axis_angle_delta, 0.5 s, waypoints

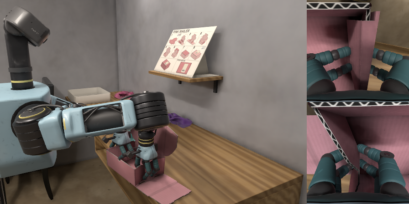R 444 -81 15, 1 0 -100, -17 98 -1, 0, tips 18 -8 127, 19 5 127, -19 6 127, -19 -8 128. L 408 97 16, 0 -1 -100, -18 98 -1, 20, tips 19 18 108, 19 -18 107, -19 -18 107, -19 18 108. Base. Camera 42 -861 528, 47 85 -24, 87 -49 0

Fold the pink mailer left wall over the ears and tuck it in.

right position: -0.1 -0.1 -1.7; rotation: 0.46 0.88 0.07 0.6; thumb: 0.1 1.7 -0.9; index: 0.0 -2.6 -1.9; middle: 0.0 -2.6 -1.9; ring: 0.0 2.8 -1.9
left position: 0.1 0.3 -0.9; rotation: 0.94 -0.34 0.07 0.4; gripper: 0.3; thumb: 0.0 -0.6 -0.4; index: 0.0 0.8 -0.4; middle: 0.0 0.7 -0.3; ring: 0.0 -1.0 -0.6
base: 0.0 0.0 0.0
